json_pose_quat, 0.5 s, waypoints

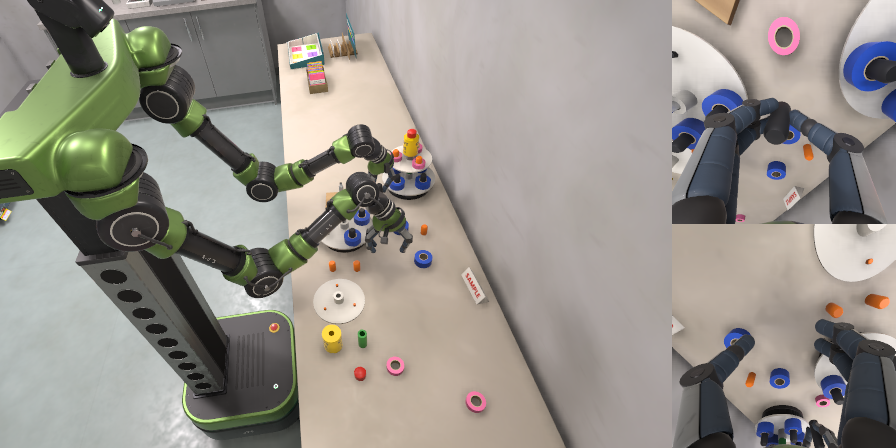R 618 -75 132, 0 0 -100, -96 29 0, 67, tips 0 -42 146, 12 42 147, -12 42 147. L 651 190 112, -1 -4 -100, 94 35 -2, 9, tips 0 12 143, 12 -14 146, -12 -15 146. Base. Camera 439 -803 1044, 3 68 -73, 99 -13 -7
{"right": {"position": [0.618, -0.075, 0.132], "rotation": [0.000, 0.595, -0.804, -0.001], "gripper": 0.067, "thumb": [0.000, -0.042, 0.146], "index": [0.012, 0.042, 0.147], "middle": [-0.012, 0.042, 0.147]}, "left": {"position": [0.651, 0.190, 0.112], "rotation": [0.009, 0.568, 0.823, -0.018], "gripper": 0.009, "thumb": [0.000, 0.012, 0.143], "index": [0.012, -0.014, 0.146], "middle": [-0.012, -0.015, 0.146]}, "base": [0.000, 0.000, 0.000]}

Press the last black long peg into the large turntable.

{"right": {"rotation": [0.000, 0.599, -0.801, -0.001], "index": [0.012, 0.043, 0.147]}, "left": {"position": [0.520, 0.182, 0.119], "rotation": [0.007, 0.568, 0.822, -0.038], "gripper": 0.000, "thumb": [0.000, -0.019, 0.124], "index": [0.012, 0.016, 0.128], "middle": [-0.012, 0.017, 0.128]}, "base": [0.000, 0.000, 0.001]}
